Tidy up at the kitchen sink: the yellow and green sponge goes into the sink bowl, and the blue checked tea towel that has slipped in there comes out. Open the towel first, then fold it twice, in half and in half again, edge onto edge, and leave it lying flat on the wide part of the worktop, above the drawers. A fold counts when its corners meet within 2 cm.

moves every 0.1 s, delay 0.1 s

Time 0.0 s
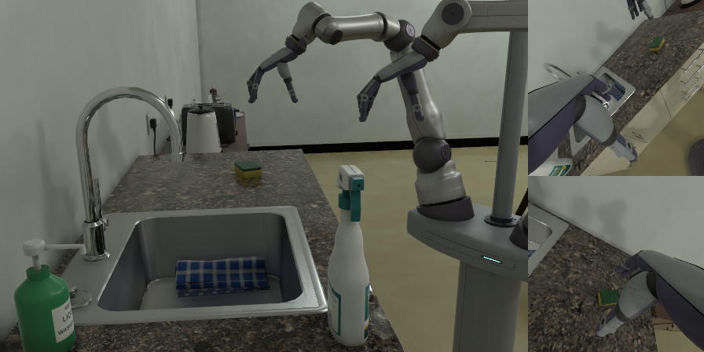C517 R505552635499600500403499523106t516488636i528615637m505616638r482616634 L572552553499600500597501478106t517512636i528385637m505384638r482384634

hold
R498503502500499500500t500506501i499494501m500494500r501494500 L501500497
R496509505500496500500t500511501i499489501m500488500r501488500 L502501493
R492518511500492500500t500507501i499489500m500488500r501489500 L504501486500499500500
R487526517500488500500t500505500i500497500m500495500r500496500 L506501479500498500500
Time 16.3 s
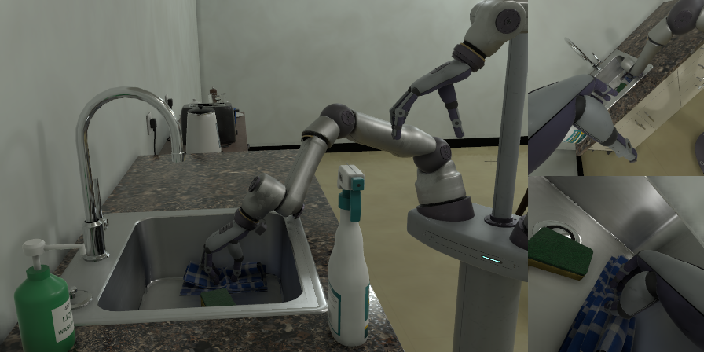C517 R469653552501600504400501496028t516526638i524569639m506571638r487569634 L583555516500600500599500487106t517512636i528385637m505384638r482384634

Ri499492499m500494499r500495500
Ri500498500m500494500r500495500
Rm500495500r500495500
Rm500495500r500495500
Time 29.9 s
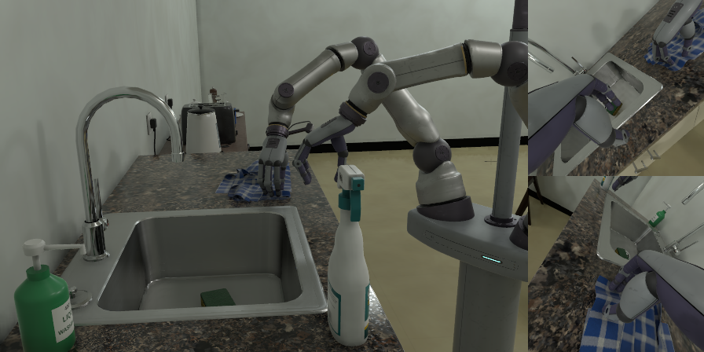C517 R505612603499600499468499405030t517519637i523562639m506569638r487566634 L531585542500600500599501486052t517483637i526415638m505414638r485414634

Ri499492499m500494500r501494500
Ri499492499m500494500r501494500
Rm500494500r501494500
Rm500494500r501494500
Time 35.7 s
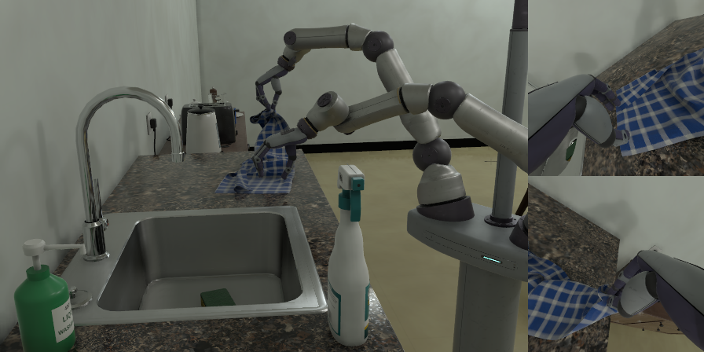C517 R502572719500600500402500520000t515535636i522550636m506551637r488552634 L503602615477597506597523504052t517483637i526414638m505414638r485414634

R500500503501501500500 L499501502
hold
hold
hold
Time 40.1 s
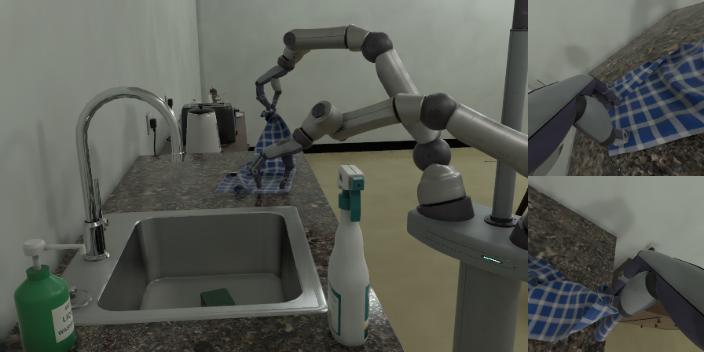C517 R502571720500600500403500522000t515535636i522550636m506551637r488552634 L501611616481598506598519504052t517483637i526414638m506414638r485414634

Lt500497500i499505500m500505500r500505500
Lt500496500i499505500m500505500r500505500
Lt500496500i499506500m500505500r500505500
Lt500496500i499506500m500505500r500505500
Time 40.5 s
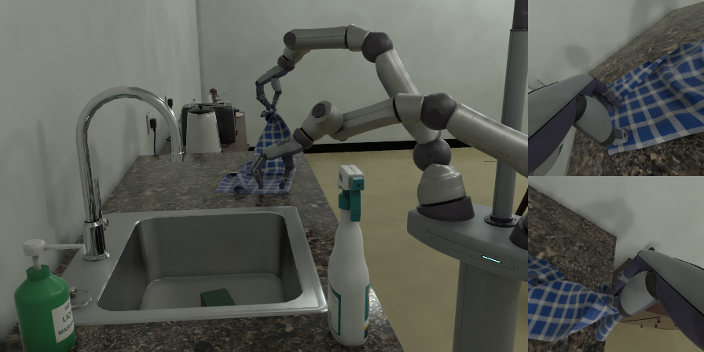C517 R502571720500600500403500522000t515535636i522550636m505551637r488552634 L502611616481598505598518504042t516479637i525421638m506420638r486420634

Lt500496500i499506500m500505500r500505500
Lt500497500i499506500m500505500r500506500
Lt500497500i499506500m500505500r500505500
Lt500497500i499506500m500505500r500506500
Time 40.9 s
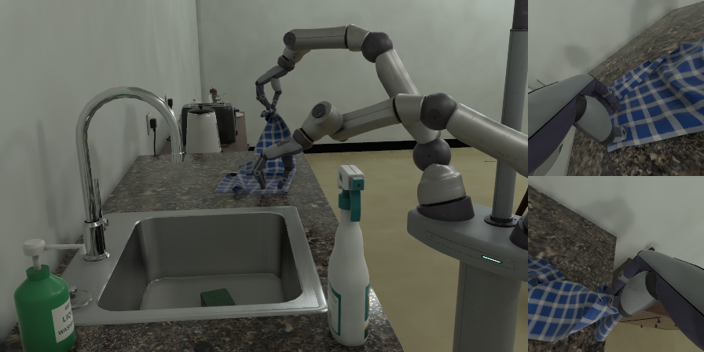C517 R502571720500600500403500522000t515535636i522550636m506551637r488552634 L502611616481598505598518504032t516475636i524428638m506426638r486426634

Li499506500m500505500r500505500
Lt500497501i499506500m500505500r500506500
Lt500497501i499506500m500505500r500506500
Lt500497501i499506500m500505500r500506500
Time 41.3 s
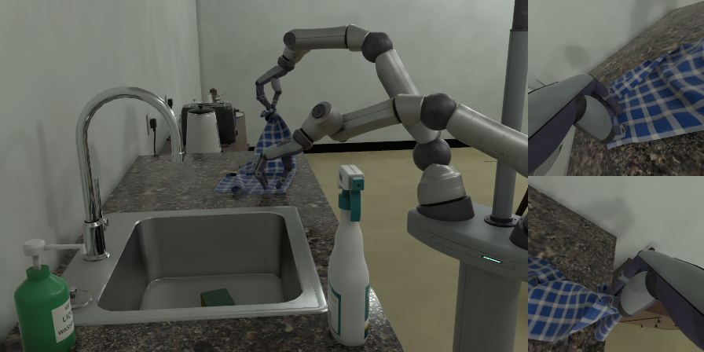C517 R502571720500600500403500522000t515535636i522550636m505551637r488552634 L501611616481598505598519504020t516471636i524436638m505432638r487433634

Lt500496500i499506500m500505500r500506500
Lt500495500i499506499m500505500r500506500
Lt500495500i499506499m500505500r500506500
Lt500496500i500505499m500505500r501506500
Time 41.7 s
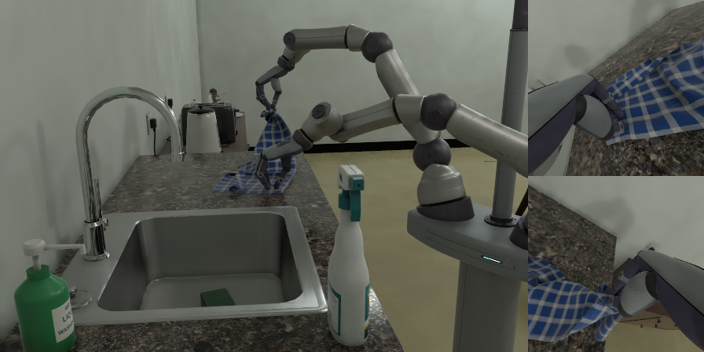C517 R502572720500600500403500522000t515535636i522550636m506551637r488552634 L501612616481598505598519504007t516464636i523443638m505438638r487440634

Lt500496500i500504499m500505500r501506500
Lt500497501m500505500
Lt500497501i500501500m500505500
Lt501496500m500504500
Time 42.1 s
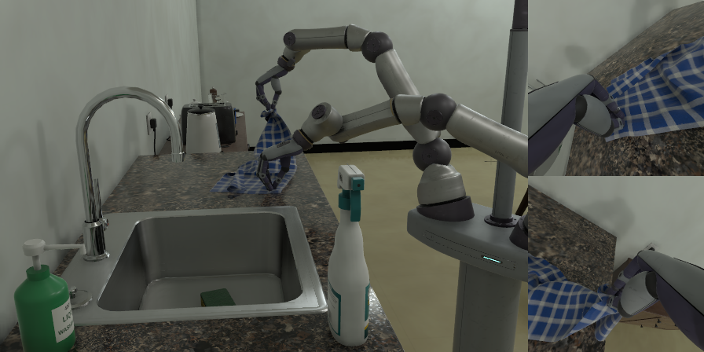C517 R502572720500600500403500522000t515535636i522550636m505551637r488552634 L501612617481598505598519504000t516459637i523446638m506446638r488447634

Lt501494500
Lt501494500
Lt500494499
Lt500492499
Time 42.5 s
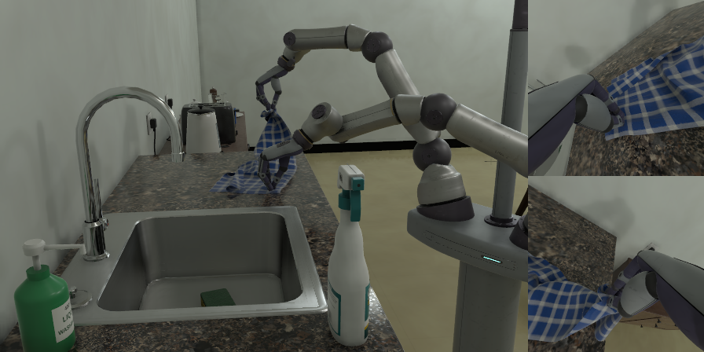C517 R502572720500600500403500522000t515535636i522550636m505551637r488552634 L501612617481598505598519504000t516456638i523445638m506447639r488447634

Lt501495499i500501499r500499500
L500504499t501504501i501493502m500492501r499491501
L502504499499500499500t501518500i502481502m500480501r498476501
L504505499499500498500t500525499i503473499m500470499r497470500
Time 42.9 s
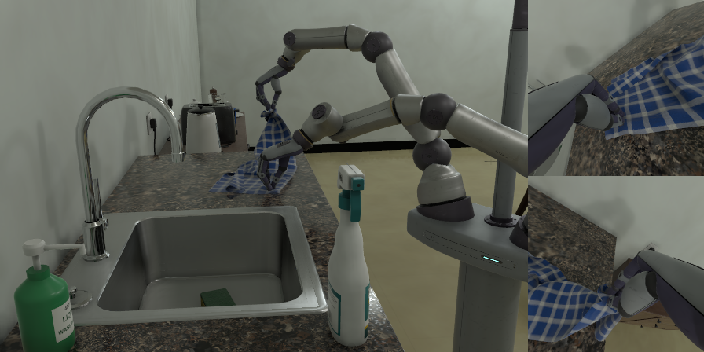C517 R502572720500600500403500522000t515535636i522550636m505551637r488552634 L501612616481598505598519504000t517455638i523440639m506442639r488442635

L505505500499500498500t500529499m500477499r498477499
L506506499499500497500t500527498i501488497m500487498
L507507499499500497500t500523499i500496499m500496499
L508507499499500497500t500521499
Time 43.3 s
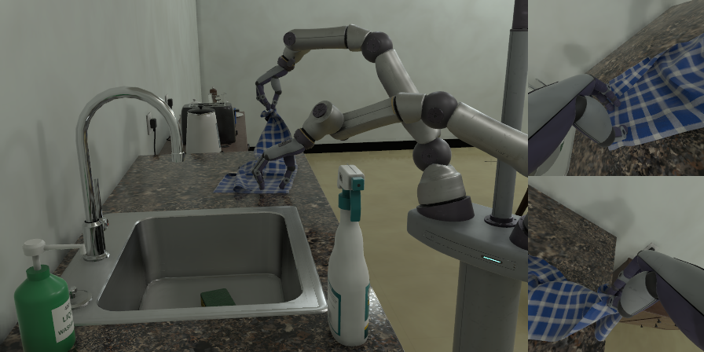C517 R502572720500600500403500522000t515535636i522550636m506551637r488552634 L504612616484599504599516504048t517479634i526415638m505414638r485414634

L507507500499500497500t499517501
L507507500499500497500
L507508499498500497500t499509501
L507509499t500508501
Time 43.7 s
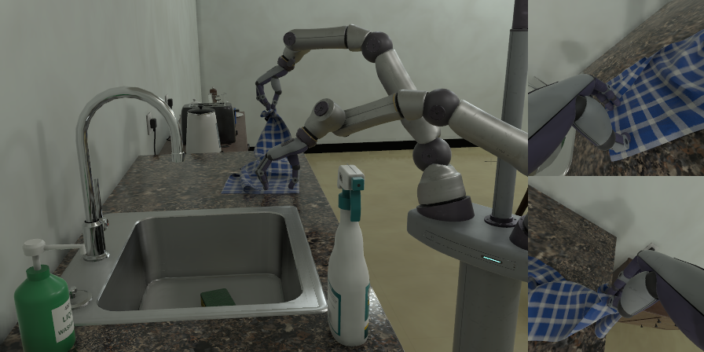C517 R502571720500600500403500522000t515535636i522550636m506551637r488552634 L507612616488599503599512504057t517488635i526415638m506414638r485414634

L506509499499499498500t499506501
L506509499499499497500t500505502
L506510499498500497500t500504501
L506510499498500498500t500503501
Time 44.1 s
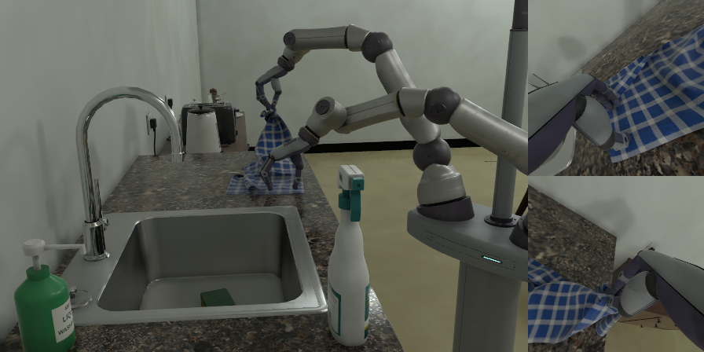C517 R502571720500600500403500522000t515535636i522550636m505551637r488552634 L510612615492600502600508504056t516487636i526415638m505414638r485414634

L505510499t500504501
L504509499499500499500t500504501
L503510499t500505501
Lt500505501
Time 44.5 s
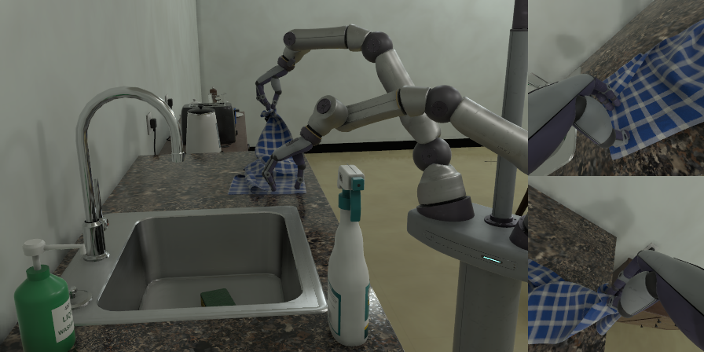C517 R502572720500600500403500522000t515535636i522550636m506551637r488552634 L512612615495600501600505503052t516483637i526415638m505414638r485414634

hold
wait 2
L499509499499500499500
L499508499499500497500
hold
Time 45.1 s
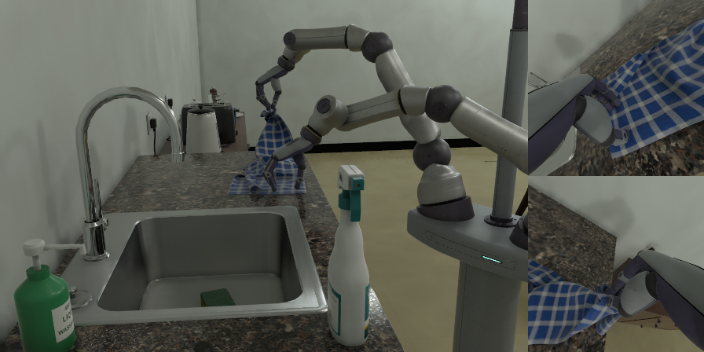C517 R502572720500600500403500522000t515535636i522550636m506551637r488552634 L512612615497600500600503503051t517482637i526415638m506414638r485414634

hold
hold
hold
Lt500504500i500501500m500501500r500502500
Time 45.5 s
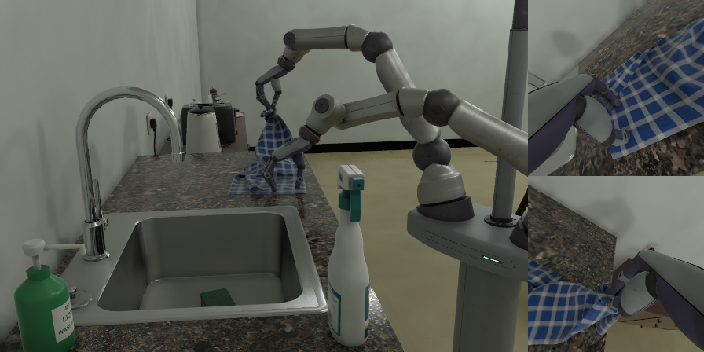C517 R502572720500600500403500522000t515535636i522550636m506551637r488552634 L512612615498600500600502503052t517483637i526415638m505414638r485414634

Lt500497500i500505500m500505500r500506500
Lt500496500
Lt500495500i500504500m500505500r501506500
Li500504500m500505500r501506500
Lt500495500i500504500m500505500r501506500
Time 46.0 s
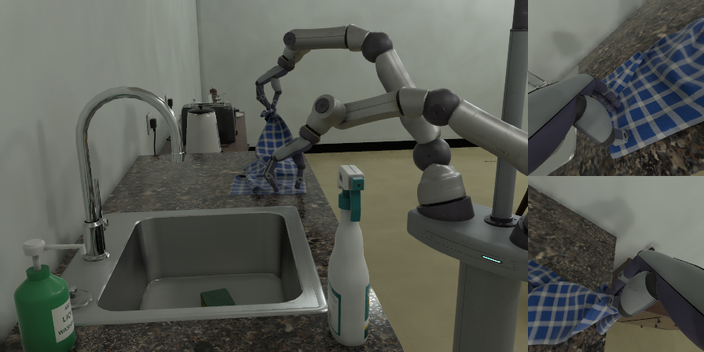C517 R502571720500600500403500522000t515535636i522550636m505551637r488552634 L512612615498600500600502503046t517482637i525420638m506419638r486420634

Lt500495500i500504500m500505500r501506500
Lt500494500i500504500m500505500r501506500
Li500504500m500505500r501506500
Lt500493499i500504500m500505500r501506500
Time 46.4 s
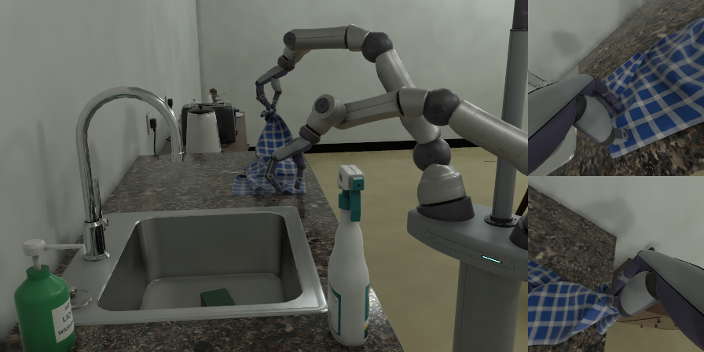C517 R502571720500600500403500522000t515535636i522550636m506551637r488552634 L512612615498600500600502503039t516480637i525425638m505425638r486428634

Lt500493499i500504500m500505500r501506499
Lt501493500i500504500m500504500r501506499
Li500504500m500504500r501506500
Lt501495500i500504500m500504500
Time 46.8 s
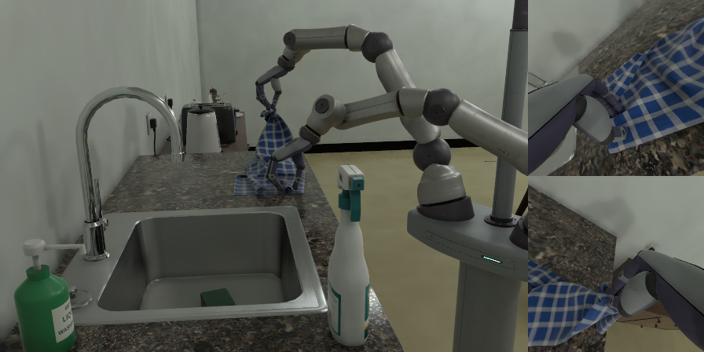C517 R502571720500600500403500522000t515535636i522550636m505551637r488552634 L512612615498600500600502503027t516474637i524430638m506432637r487437633

Lt501494500i500504500m500504500r500505500
Lt501493500i500504500m500504500r500505500
Lt501493500i500504500m500504500r500505500
Lt501493500i500504500m500504501r500505500
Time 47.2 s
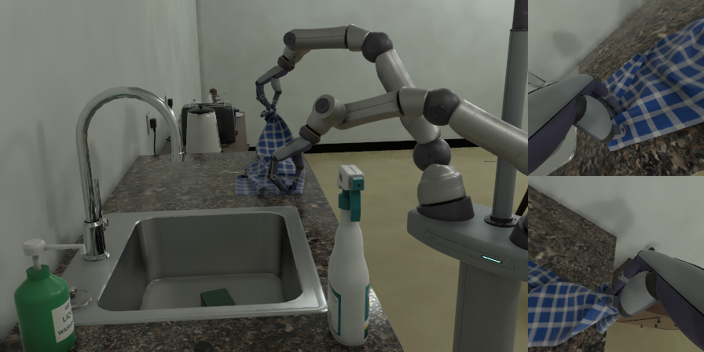C517 R502571720500600500403500522000t515535636i522550636m505551637r488552634 L512612615498600500600502503017t516470637i524435638m505436637r488443634

Lt501493500i500504500m500504501
Lt501493500i500504500m500504500
Lt501492500i500505500m500505500r500501500
Lt501497499i500505500m500505500
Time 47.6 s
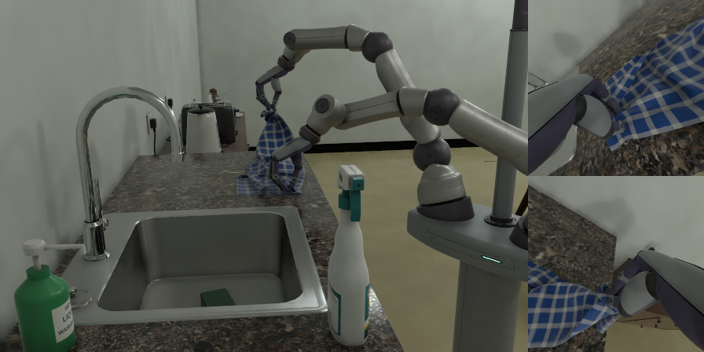C517 R502571720500600500403500522000t515535636i522550636m506551637r488552634 L512612615497600500600503503008t516465638i523440638m505441638r488447634

Li499506500m500503500
Li499507499m500500499
Lt501486496i500506497m500503498
Lt503472491i499513494m500507497
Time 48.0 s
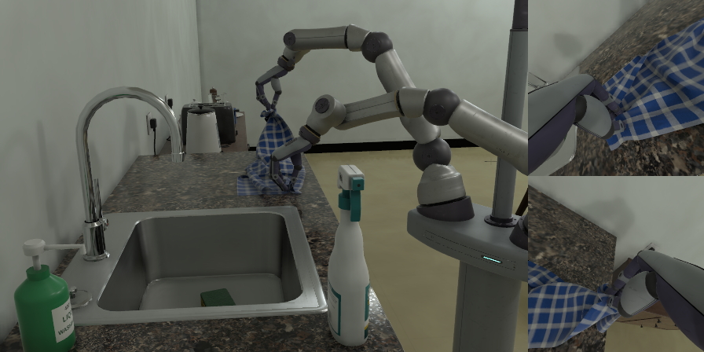C517 R502572720500600500403500522000t515535636i522550636m505551637r488552634 L512612615497600500600503503006t516465637i523443639m505443638r488447634

Lt505461483i498520489m500512494
Lt506461482i498522489
Lm500512494
hold
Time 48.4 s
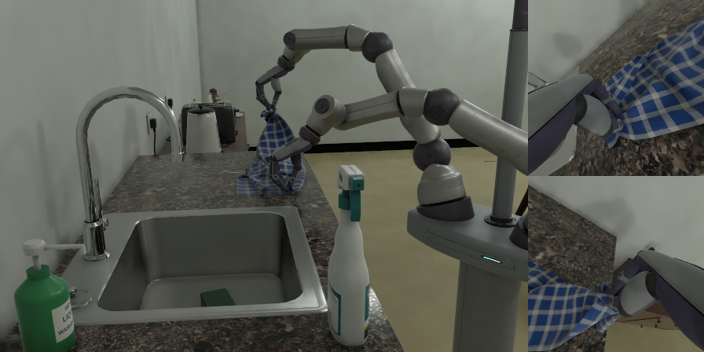C517 R502571720500600500403500522000t515535636i522550636m505551637r488552634 L512612615497600500600503503001t514461637i523443638m505443637r488447634

Lm500512494
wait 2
L501505499t507462482
R500499500 L501501499501500500500
R501498500 L502493498501500502500
R503496501 L503483497501500503500m500513494
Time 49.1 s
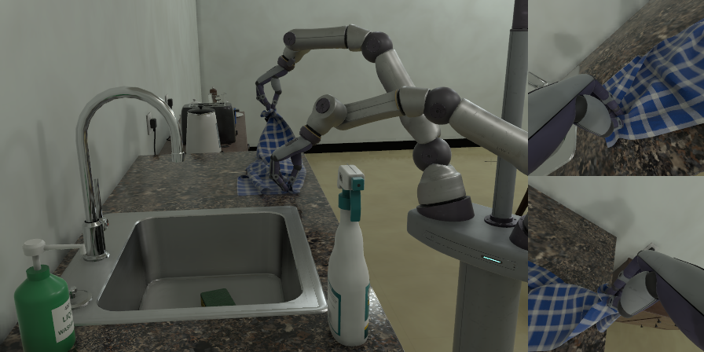C517 R502571720500600500403500522000t515535636i522550636m506551637r488552634 L512611615496600500600504503000t514460636i523444638m505442638r488446634

R508494502500500501500 L506471494501500503500i498522489
R513493503500500502500 L509463490
R518492504500500502500 L513456486500500501500t507462482
R521492505500500502500 L515453484499500501500m500514493
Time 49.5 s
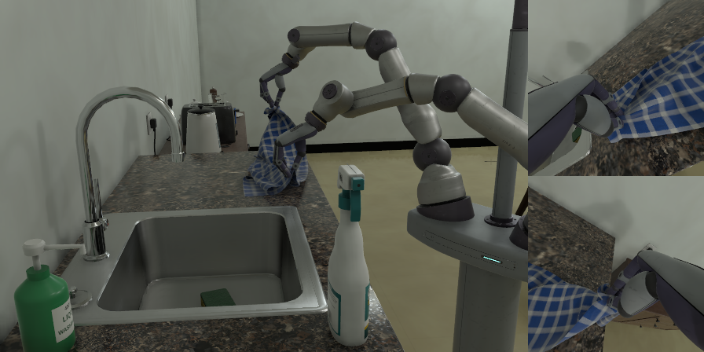C517 R506569721498600500402498522000t515535636i522550636m505551637r488552634 L515599611493600501600507504000t514460636i523444638m505443639r488446634

R523492505501500502500 L516451482
R522492505501500503500 L516451483i498523490
R522492505 L517453483
R524493505500501502500 L518455483499500500500i498523489
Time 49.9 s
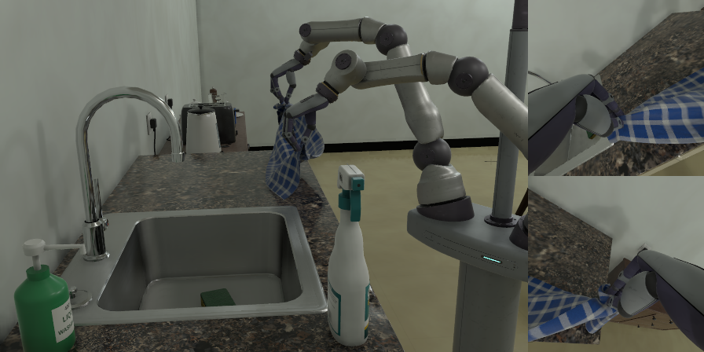C517 R515565723494600501403494522000t515535636i522550636m505551637r488552634 L522578604492600501600508504000t514460637i523445638m506443639r488446634

R528499504 L523467484499500499500t508460481i498523489m500514493
R533505504500500499500 L530483486499500498500
R538512503500500497500 L537500487500500497500
R542518503499500496500 L542514488500500496500m500515492
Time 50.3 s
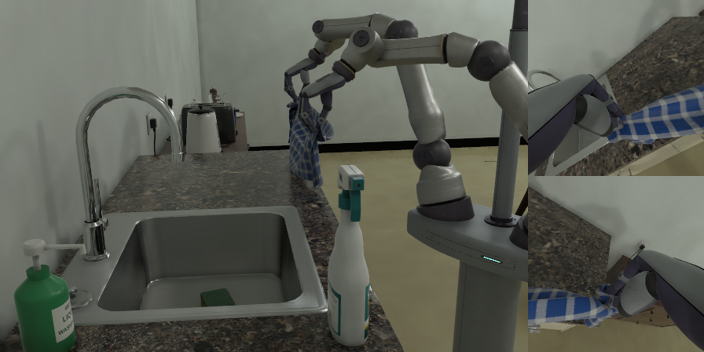C517 R528566725494600502403494523000t515535636i522550636m506551637r488552634 L533567597493600500600507504000t514460637i523445638m506443639r488446634

R539525502499500495500 L539525490500500495500
R530532502499500496500 L530531493500500496500
R517539501499500497500 L517539495500500497500
R503545500 L503546497500500498500
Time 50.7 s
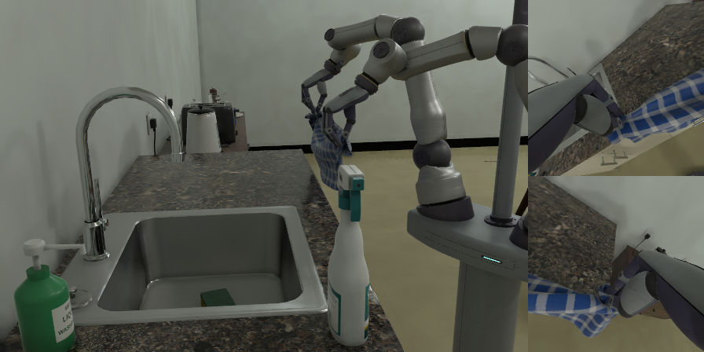C517 R544578725499600500403499523000t515535636i522550636m505551637r488552634 L548578593498600500600502504000t514460637i523445638m505443639r488446634

R489546499 L489547498
R479542499 L480542499
R468534498 L468534498
R458526498 L458527498
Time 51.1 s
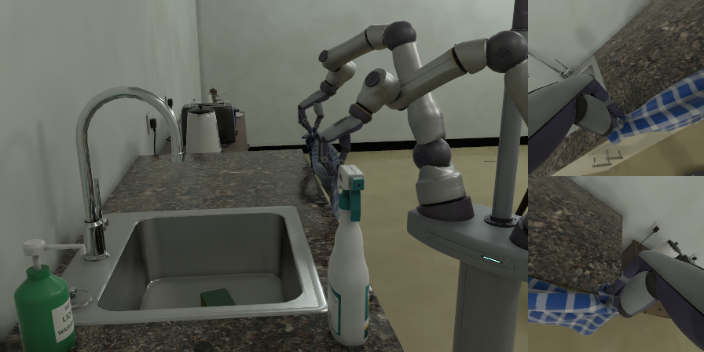C517 R538597725500600499403500523000t515535636i522550636m505551637r488552634 L542597593500600500600500504000t514460637i523445638m505444639r488446634

R453519498501500500500 L452520498501500501500
R450517498 L449516498501500503500
R448513497 L449512497501500507500
R447510498 L448509498502500511500
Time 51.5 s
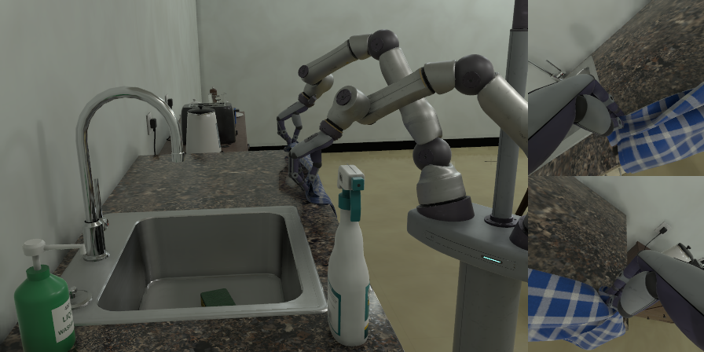C517 R517605724501600500403501523000t515535636i522550636m505551637r488552634 L522605592498600501600502504000t514460637i523445638m506443639r488446634

R447506497 L448507497502500513500
R446505498 L448505497503500515500
R448505498 L449504498503500515500
R452505498 L452504498503500514500
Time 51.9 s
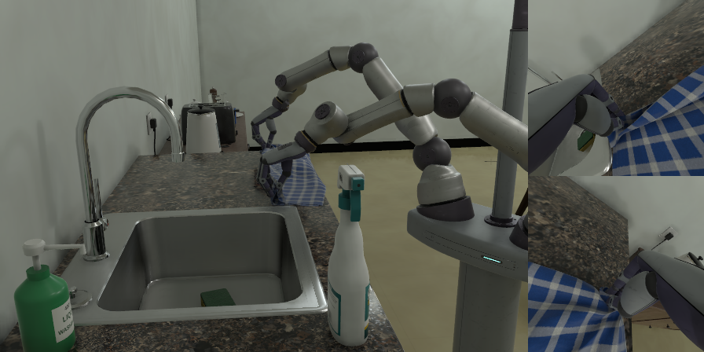C517 R494608724501600500403501523000t515535636i522550636m505551637r488552634 L499608591480598504598520504000t514460637i523445638m506444639r488446634

R461504498 L460504499502500512500
R473502498 L473502499501500509500
R486501500 L485500500501500505500
L493500500
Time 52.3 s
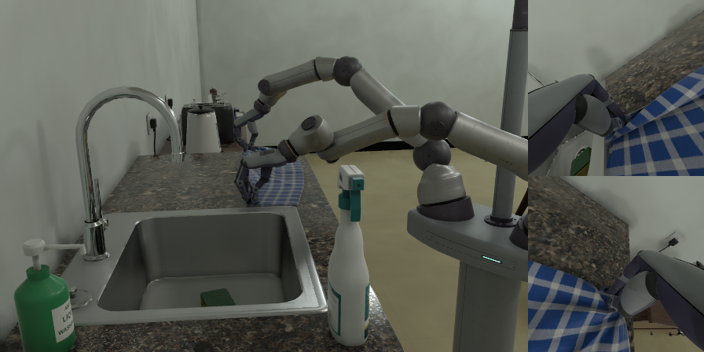C517 R479610723501600500403501523000t515535636i522550636m506551637r488552634 L484610590466594506594534505000t514460637i523445638m506444639r488446634

hold
L499500500
hold
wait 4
Rt504529489i499488494m500496497r500505500 Lt506468485i499516492m500509494r500497500
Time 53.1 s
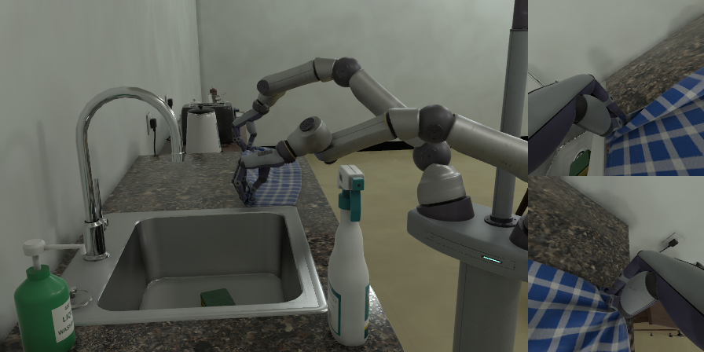C517 R479610723500600500403500523000t515535636i522550636m505551637r488552634 L483609590465593507594535505000t514460637i523445638m505444639r488446634

Rt502509497i501511502m500512500r498518501 Lt504491496i500496499m500491499r499485501
Rt501489500i502525502m500524501r498528500 Lt503515500i502479501m500473501r498474501
Rt501482501i503528501m500526500r498521500 Lt503522501i502476501m500479500r497472500
Rt500480502r499509499 Lt501525501i502482499m500486498r499484498
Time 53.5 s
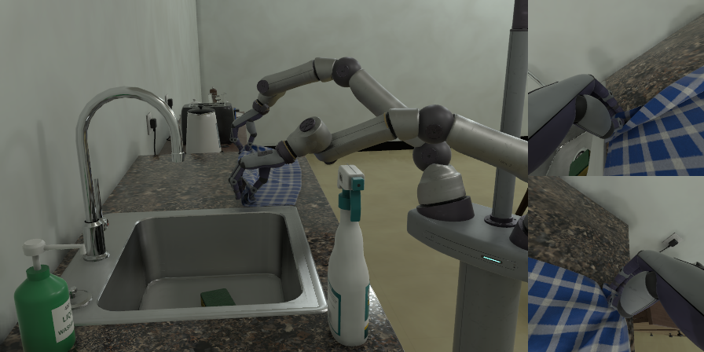C517 R479610723500600500403500523018t517533635i524567639m506568638r486575635 L483610590465593507594535505019t516464636i524432639m506426640r486426636

Rt500490501i501512499m500511500r499507499 Lt500512500i501489499m500494498
Rt500497500 Lt500507500
hold
Rr500501500 Lt500505500
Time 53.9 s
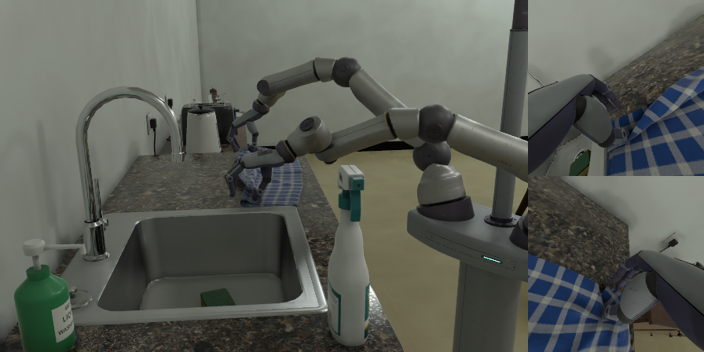C517 R479610723500600500403500523048t517519637i525584638m505583638r485584634 L483609590465593507594535505047t517480636i525417638m506417638r485415634

hold
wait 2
R500495500 L500497500500500501500
R500490500 L500491500500500502500t500503501
R503483501 L502483500
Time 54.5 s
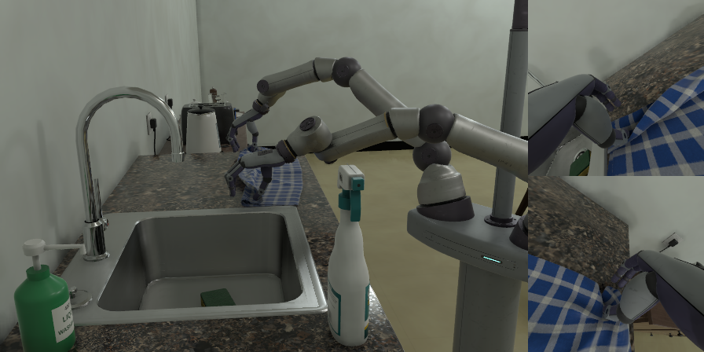C517 R479609723500600500403500523048t517519636i525584638m505584638r485584634 L483609590465593507593535505049t517482636i525416638m506416638r485415634

R509479502 L506479500500499501500t500498500
R520480505500500501500 L514479500500497498500t500497500
R530486507500500502500 L521485499500496493500
R539492510 L528491499499495489500
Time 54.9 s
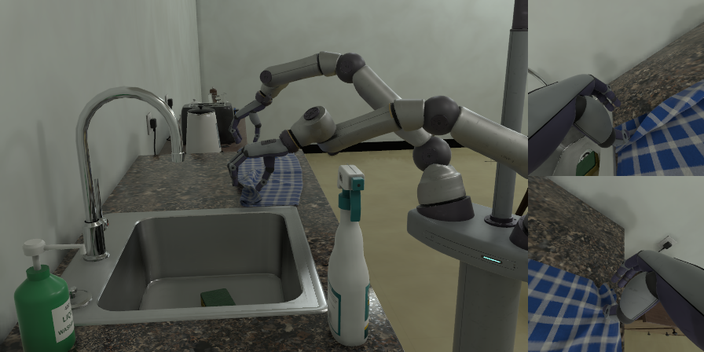C517 R483601724499600500403499523048t517519636i525584638m506584638r485584634 L486601590464593506593536507050t517482637i525416638m505416638r485415634

R544496511501501502500 L532496499498494487500
R545498511 L532498500498494487500
R540498509500501501500 L529498500498495488500
R529500507500500501500 L521499499498496491500
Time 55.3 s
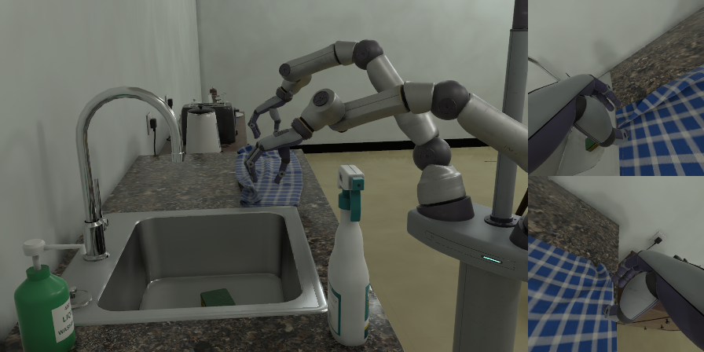C517 R503599729496600501403496524048t517519636i525584638m506584638r485584634 L501598590482598502597518515048t517481637i525416638m505416638r485415634

R519499505500500501500 L514499500499498494500
R508500503 L506500499
L502499500
L500501500
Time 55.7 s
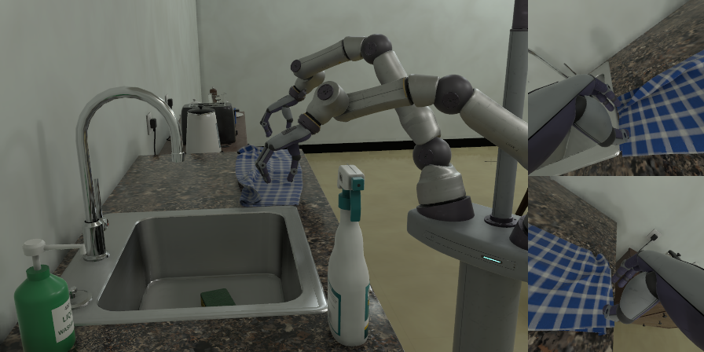C517 R510598731494600501403494524048t517519636i525584638m505584638r485584634 L507598589489599500598511517048t517481637i525416638m505416638r485415634

hold
R500501500 L500501500
R502506501500500501500 L502506501499499500500
R503513503501500503500 L504513501
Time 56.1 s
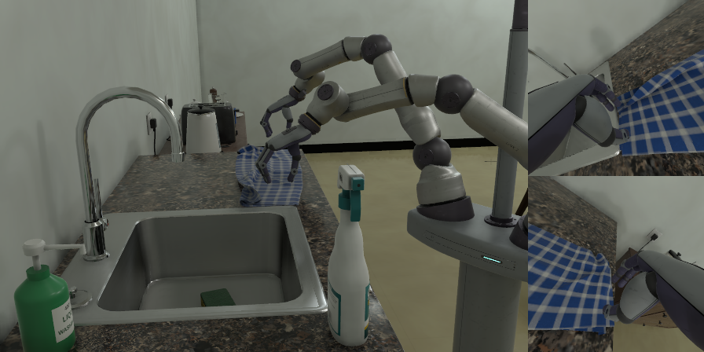C517 R510599731495600501403494524048t517519636i525584638m506584638r485584634 L507599589489599500598511517048t517481637i525416638m506416638r485415634

R503519505501500504500 L506520502499499500500
R503522505501500505500 L507523502499499500500
R503520504 L505521502499499500500
R502515502 L502516500
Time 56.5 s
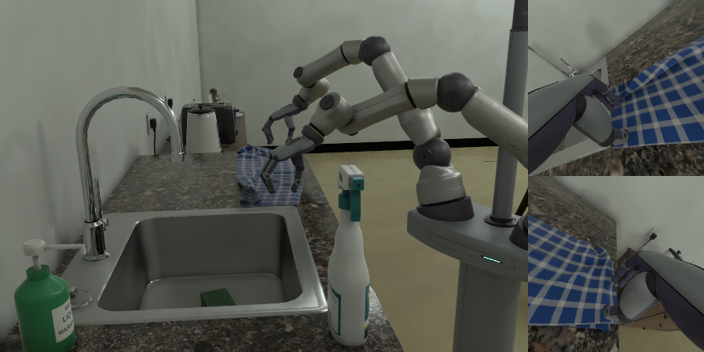C517 R511607733489599503404488524048t517519636i525584638m506584638r485584634 L509607590489599498598511519048t517481637i525416638m506416638r485415634

R500511500 L500512500
R500508500 L500508500
R500504500
R500501500
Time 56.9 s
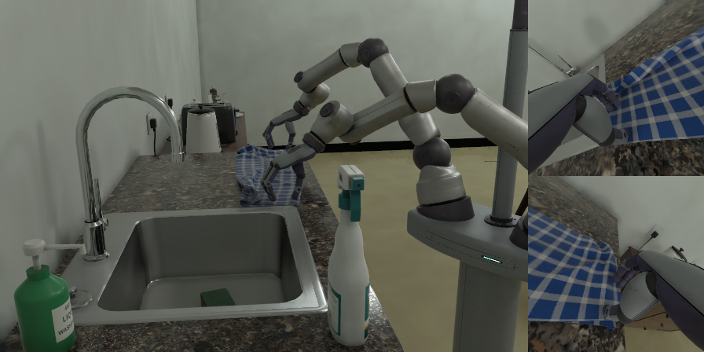C517 R511611733488599503404488524048t517519636i525584638m505584638r485584634 L510612590489599498598511519048t517481637i525416638m505416638r485415634

hold
hold
Rt499500501
hold
R500501500
R500502500
hold
Rt499499500
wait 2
R501502500 L501501500
R504502500 L502501500
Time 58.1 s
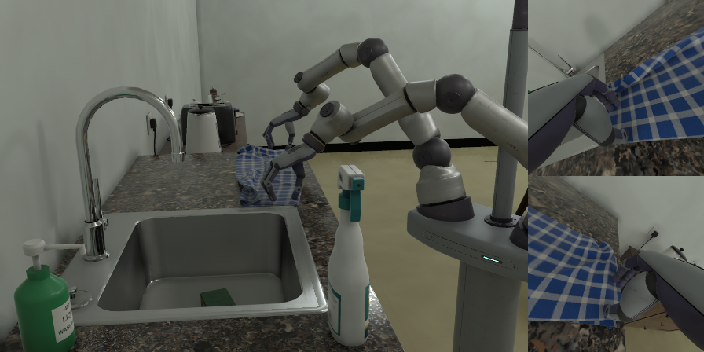C517 R511611733489599503404488524047t517520637i525584638m506584638r485584634 L510612590490599498598511519048t517481637i525416638m506416638r485415634

R508501500 L504501500
R510501499t499497499 L505501500
R511501499 L506501500t499502500
R511501500t500497500 L505501500
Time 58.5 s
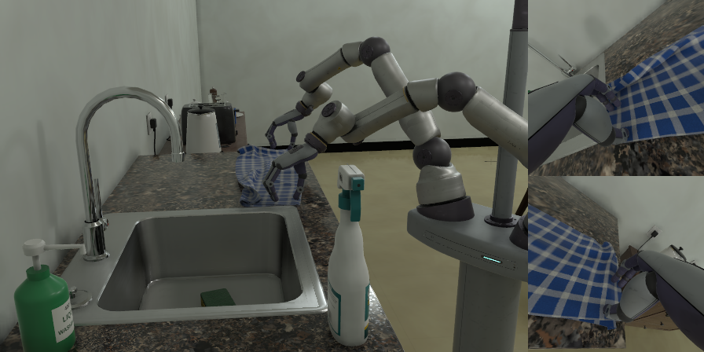C517 R515611733489599503404488524047t516520636i525584638m506584638r485584634 L511612590489599498598511519047t517479637i525416638m505416638r485415634

R509501500 L504501500
R507501500 L503501500t500503500
hold
hold
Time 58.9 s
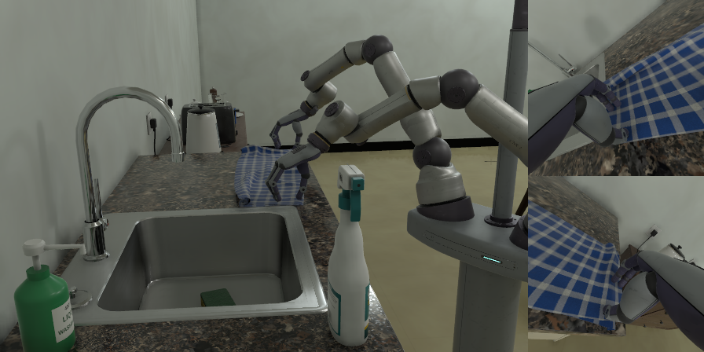C517 R518611733489599503404488524048t516519636i525584638m506584638r485584634 L513612590489599498598511519047t516480637i525416638m506416638r485415634

Lt500503500
hold
hold
hold
R495501500
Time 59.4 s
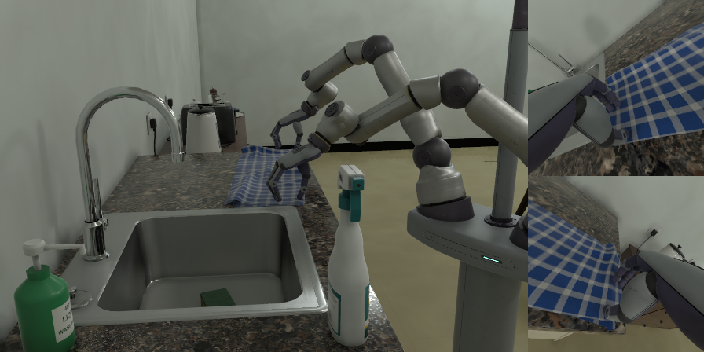C517 R518611733489599503404488524048t516519637i525584638m505584638r485584634 L513612590490599498598511519048t516481636i525416638m506416638r485415634

R491501499t501498501 Lt501502501
R486501498
R483502498
R482502498t501502500
